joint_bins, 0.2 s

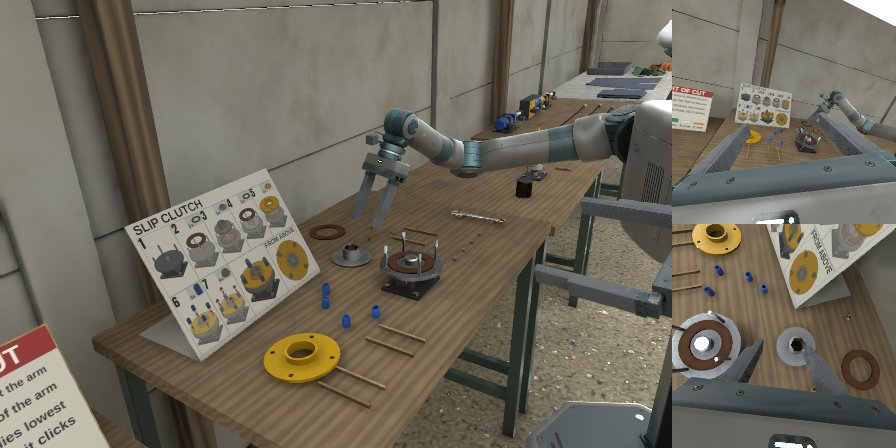R joints 69 28 -49 94 -115 94 13, 733 -122 121, 35 29 -89, 64 -77 0, 76. L joints 6 46 61 126 -68 83 8, 424 457 332, 76 -65 -7, -58 -72 38, 128. Torso joints 634. Base. Camera 646 1095 628, 13 -91 -39, -99 -11 -5

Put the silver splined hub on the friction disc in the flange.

122 127 127 118 118 120 132 143 128 128 128 128 128 128 128 255 127 128 128 128
